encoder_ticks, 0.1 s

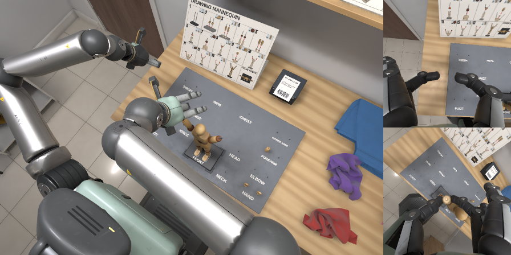R joints 152 8 -98 108 -69 32 -125, 427 72 406, 43 10 -90, 73 -63 28, 11, tips 0 -16 144, 23 78 145, 0 13 146, -23 77 145. L joints 137 59 -123 111 -69 2 -130, 597 343 263, 50 0 -87, 0 -100 0, 26, tips 0 23 129, 23 -100 132, 0 -21 131, -23 -103 129. Torso joints 648. Base. Camera 256 -161 1049, 22 25 -94, 55 -83 -9
3782,2134,938,3273,1265,2417,626,11,0,-16,144,23,78,145,0,13,146,-23,77,145,3610,2720,644,3315,1258,2066,566,26,0,23,129,23,-100,132,0,-21,131,-23,-103,129,648,0,0,2048

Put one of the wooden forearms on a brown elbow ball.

3780,2135,938,3277,1266,2413,629,0,0,-4,140,23,78,145,0,-6,137,-23,77,145,3610,2721,644,3315,1258,2066,566,27,0,23,129,23,-104,128,0,-21,131,-23,-103,129,648,0,0,2048
